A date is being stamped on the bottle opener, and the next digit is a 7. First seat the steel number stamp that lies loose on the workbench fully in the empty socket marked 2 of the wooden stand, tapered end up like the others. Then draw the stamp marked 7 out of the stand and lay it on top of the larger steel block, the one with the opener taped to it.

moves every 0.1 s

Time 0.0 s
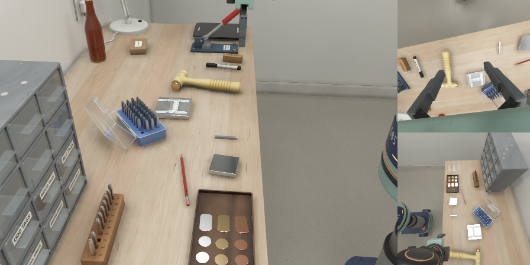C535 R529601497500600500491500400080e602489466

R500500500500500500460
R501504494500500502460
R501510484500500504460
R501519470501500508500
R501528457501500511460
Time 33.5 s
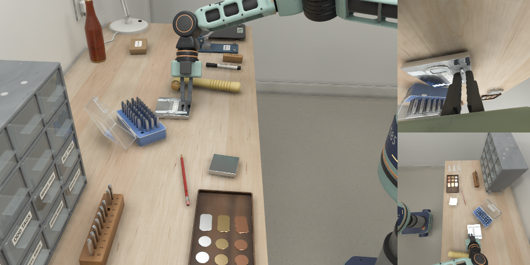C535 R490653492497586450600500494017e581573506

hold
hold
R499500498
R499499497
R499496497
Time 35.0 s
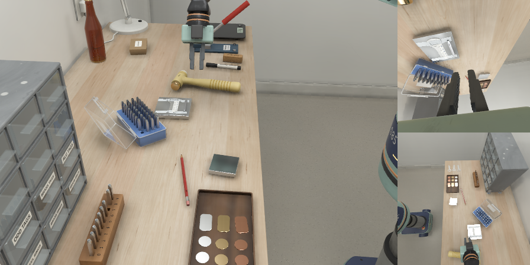C535 R498626495497587450600500494015e591555514

hold
R504495500
hold
hold
hold
hold
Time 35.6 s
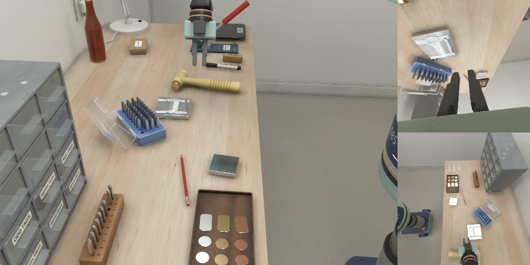C535 R500624495497586450600500494015e593552515

hold
hold
hold
hold
hold
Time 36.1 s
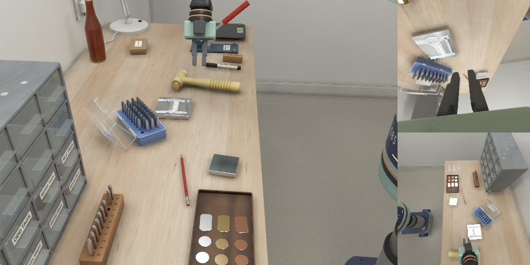C535 R500624495497586450600500494015e593552515

hold
hold
hold
R500499500
hold
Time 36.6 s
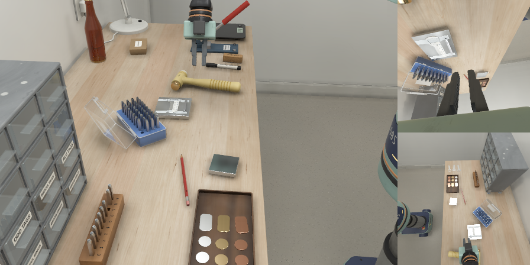C535 R500624495497586450600500494015e593552515

hold
hold
R502499499
R503499499
R502500501
R501500502
R500499502
hold
hold
R499500498
hold
hold
R499500499
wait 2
R501499500
R501499500
done
